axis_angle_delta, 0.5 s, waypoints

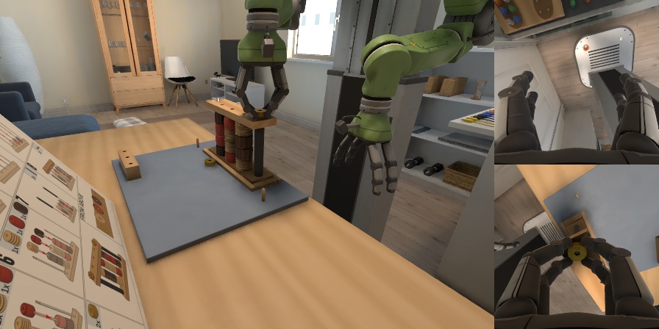R 356 75 962, 0 0 -100, 91 -42 0, 13, tips 18 -14 146, 18 15 147, -18 15 146, -18 -15 147. L 141 197 808, 0 0 -100, -26 -97 0, 126, tips 18 74 147, 18 -74 147, -18 -74 147, -18 74 147. Base. Camera 665 528 1095, -47 -77 -43, -85 52 0

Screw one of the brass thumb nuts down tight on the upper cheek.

right position: 0.0 0.0 0.0; rotation: 0.00 0.00 -1.00 44.8; gripper: 0.0; thumb: 0.0 1.5 -0.7; index: 0.0 -2.2 -1.0; middle: 0.0 -2.2 -1.0; ring: 0.0 2.2 -1.0
left position: 0.0 0.0 0.0
